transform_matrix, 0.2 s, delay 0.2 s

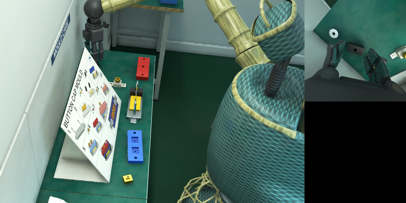R 836 -157 67, 0 0 -100, -83 55 0, 65. Camera 86 1070 1099, 25 -70 -67, -90 -42 10
matrix: -0.553 -0.833 -0.004 0.836 -0.833 0.553 -0.002 -0.157 0.004 0.003 -1.000 0.067; gripper: 0.065

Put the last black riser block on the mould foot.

matrix: -0.566 -0.825 -0.005 0.835 -0.825 0.566 -0.002 -0.157 0.004 0.003 -1.000 0.036
